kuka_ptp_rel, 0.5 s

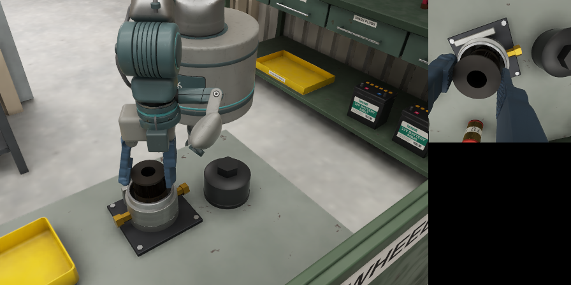R joints -17 42 96 1 43 -6, 584 173 104, -2 0 -100, -38 92 1, 63. Torso joints 258. Base. Camera 998 423 567, -73 -28 -62, -36 93 1

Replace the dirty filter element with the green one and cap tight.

PTP_REL {A1 1.41, A2 2.03, A3 -5.64, A4 0.01, A5 3.19, A6 58.76}
GRIP(53.0)
